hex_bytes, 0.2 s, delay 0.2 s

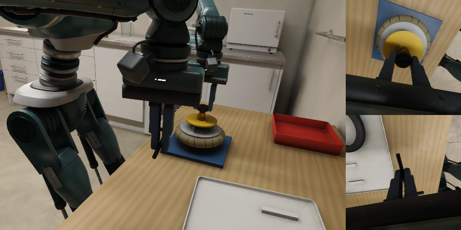R -7 189 343, 0 100 0, -98 0 18, 6. L 102 236 651, 0 100 -1, -96 0 28, 30. Base. Camera 371, 2 38 92, 100 -6 0

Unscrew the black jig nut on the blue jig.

800800800800800800FF88008008007F78017F2975800800800
